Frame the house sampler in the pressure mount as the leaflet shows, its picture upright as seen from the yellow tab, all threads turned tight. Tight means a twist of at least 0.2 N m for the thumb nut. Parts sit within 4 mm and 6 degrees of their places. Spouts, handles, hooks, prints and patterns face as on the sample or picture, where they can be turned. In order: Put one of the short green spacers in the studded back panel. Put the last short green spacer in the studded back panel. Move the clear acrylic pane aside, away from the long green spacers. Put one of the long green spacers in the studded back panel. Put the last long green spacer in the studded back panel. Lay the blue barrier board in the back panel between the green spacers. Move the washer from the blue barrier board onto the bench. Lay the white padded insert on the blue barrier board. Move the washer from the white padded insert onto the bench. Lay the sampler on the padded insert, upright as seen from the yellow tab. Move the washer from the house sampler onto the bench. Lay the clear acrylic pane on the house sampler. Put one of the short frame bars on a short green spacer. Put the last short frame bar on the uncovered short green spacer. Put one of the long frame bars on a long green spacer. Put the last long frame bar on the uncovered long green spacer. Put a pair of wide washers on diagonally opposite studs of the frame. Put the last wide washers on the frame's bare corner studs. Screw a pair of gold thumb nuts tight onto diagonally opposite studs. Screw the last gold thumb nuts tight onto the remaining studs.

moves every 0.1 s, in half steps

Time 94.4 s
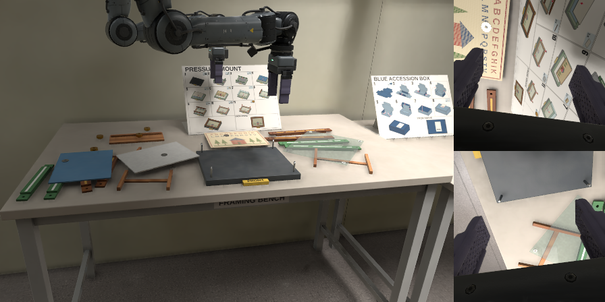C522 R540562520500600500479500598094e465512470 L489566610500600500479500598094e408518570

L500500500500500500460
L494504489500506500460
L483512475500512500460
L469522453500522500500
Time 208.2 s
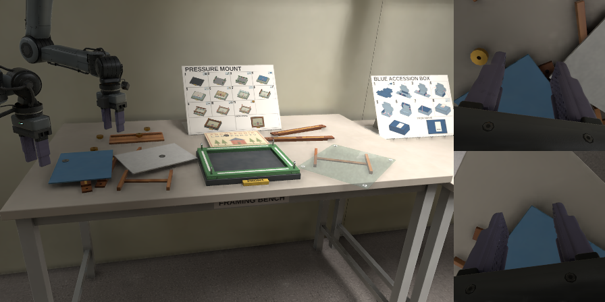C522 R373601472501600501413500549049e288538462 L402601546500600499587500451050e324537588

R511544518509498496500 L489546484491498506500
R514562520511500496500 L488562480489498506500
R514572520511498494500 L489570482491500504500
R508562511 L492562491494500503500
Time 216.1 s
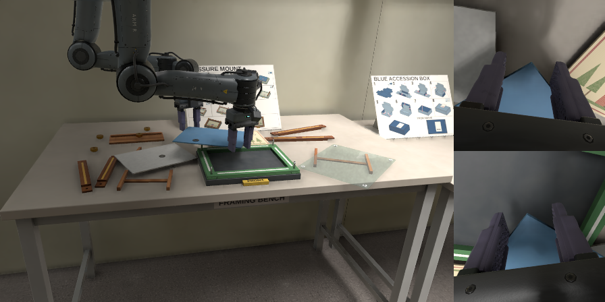C522 R514602514495600507418500443049e444540470 L468603562503600494582501557049e376539567

R572500491502474502500 L549496432497476494500
R572502491502474502500 L550496430497476494500
R570502491502474502500e564494517 L552494429497476496500
R569500489502474502500e565492510 L554494427497474496500
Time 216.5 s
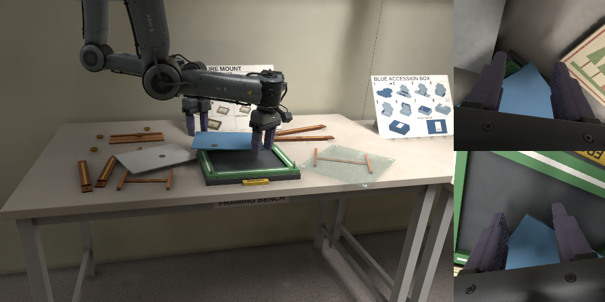C522 R531602510494600506430500428048e459540475 L477603548505600495569500572049e385541571

R566502492503474504500e572488503 L554494429497474494500
R562502493501474504500e573486499 L554494431497476494500
R550502495500478502500 L550494442497480494500
R534504496500484502500 L541494456497486494506
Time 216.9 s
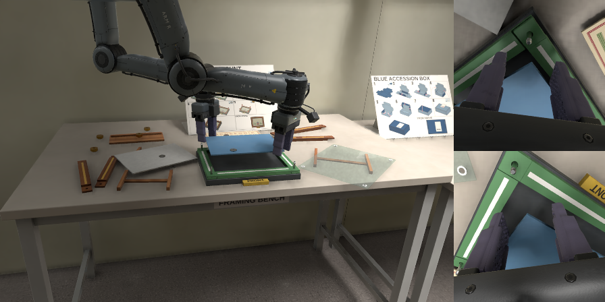C522 R546602508494600505443500418048e475537474 L486603536506600496556500583049e397541570

R510506500 L526494475
R495504505 L514494489
hold
R491504506503498504500
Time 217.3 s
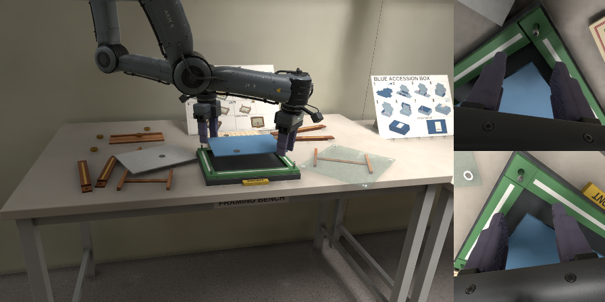C522 R547602507493600504445500416048e478536473 L486603534506600496554500584049e399541569

hold
hold
L511494494497500496500
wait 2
R491522508503498504500 L511508496500500498500
